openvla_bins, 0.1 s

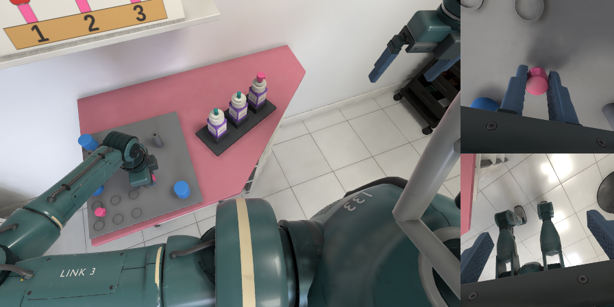R 358 -163 469, -1 44 90, 100 -3 3, 110. L -246 76 698, -1 44 90, -29 -86 42, 23. Base. Camera 705, 1 -44 -90

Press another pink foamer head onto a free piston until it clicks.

128 128 128 128 128 128 255 139 115 123 128 129 130 33 128 128 128
